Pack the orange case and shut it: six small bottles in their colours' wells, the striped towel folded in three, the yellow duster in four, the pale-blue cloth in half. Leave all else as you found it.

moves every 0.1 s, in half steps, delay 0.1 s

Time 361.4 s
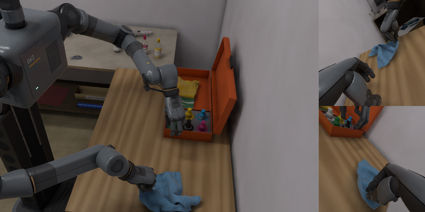C543 R496746402500600500598500521000t515540624i524552625m506546624r486543556e392683360 L522730462500600500464500593043t516483624i526423625m506423625r487460567e467685562

hold
hold
L500504488500502500500t500499500m500501500
L500510472500506500500t501494499i500502500m500503499
L503516457500510500500t500498500m500502500
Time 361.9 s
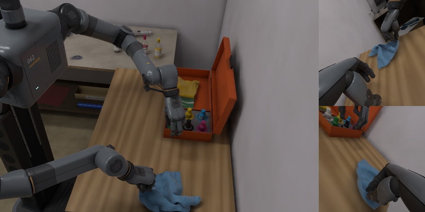C543 R496746402500600500598500520000t515540624i524552625m506546624r486543556e392683360 L522730461500600500464500593043t516483624i526423625m506423625r487460567e468685561

L503520445498512501500t500496500m500502500
L505520440497514499500t500502500i500501500m500499500
L503520441499514498500m500499500
R500500500 L503520441499514498500t500502500
L503520441497514499500
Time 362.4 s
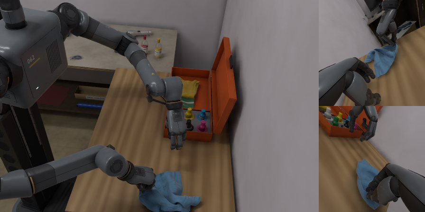C543 R496747402500600500598500520000t515540624i524552625m506546624r486543556e392683360 L523735447500600499475501597039t517480623i526425625m506425625r487460567e472687548

L505522444497512499500
L504524450499512498500
L503524457499510498500
L502526462497508499500
L503526469497506499500
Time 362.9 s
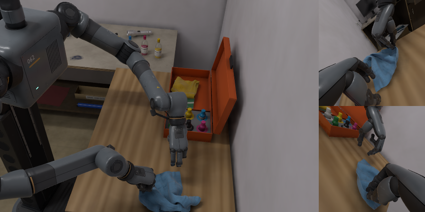C543 R496747402500600500598500520000t515540624i524552625m506546624r486543556e392683360 L524742433500600498487502599040t517481623i526425625m506425625r487460567e475688533

L500528472497506499500
L501528477
L500530484500504500500
L501524493
L501518497
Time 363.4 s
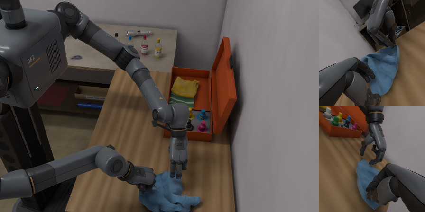C543 R496747402500600500598500520000t515540624i524552625m506546624r486543556e392683360 L524749426500600497492503600040t517481623i526425625m506425625r487460567e475689524

hold
hold
hold
L500502500
L500506500
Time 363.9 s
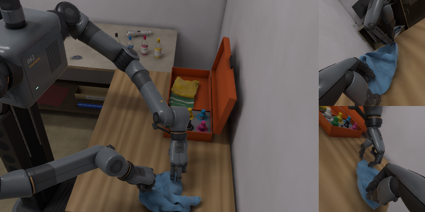C543 R496747402500600500598500520000t515540624i524552625m506546624r486543556e392683360 L525752425500600497493503600040t517481623i526425625m506425625r487460567e474689523

L498508501
L498510501
L500510500
L500510500
L500510500
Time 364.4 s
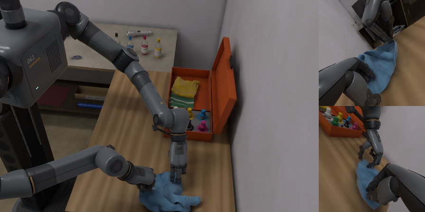C543 R496747402500600500598500520000t515540624i524552625m506546624r486543556e392683360 L525754425500600497493503600040t517481623i526425625m506425625r487460567e474690522

L501510502
L501508502
L500506500
hold
hold
L501502497t500498500i500502500m500502500
